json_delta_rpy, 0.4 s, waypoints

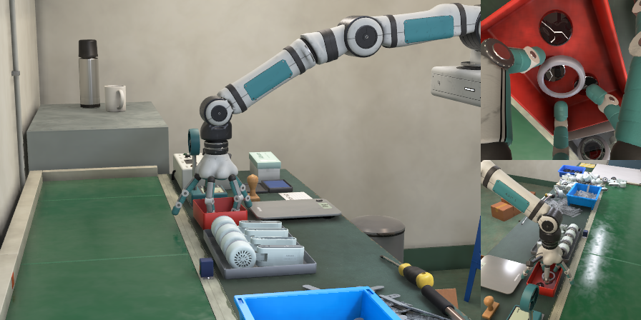R 783 41 31, 0 0 -100, -19 98 0, 63, tips 0 -40 147, 98 -32 141, 23 32 147, -23 32 147, -98 -32 141. Camera 1074 1955 526, -18 -97 -19, -98 18 -1

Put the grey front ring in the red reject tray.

{"arm": {"position": {"x": 0.0, "y": -0.8, "z": 3.1}, "grip": 0.41, "thumb": {"thumb_x": 0.0, "thumb_y": -0.6, "thumb_z": 0.0}, "index": {"index_x": 14.7, "index_y": -4.8, "index_z": -11.0}, "middle": {"middle_x": 0.5, "middle_y": 0.7, "middle_z": 0.0}, "ring": {"ring_x": -0.6, "ring_y": 0.9, "ring_z": 0.0}, "little": {"little_x": -14.7, "little_y": -4.8, "little_z": -10.9}}}
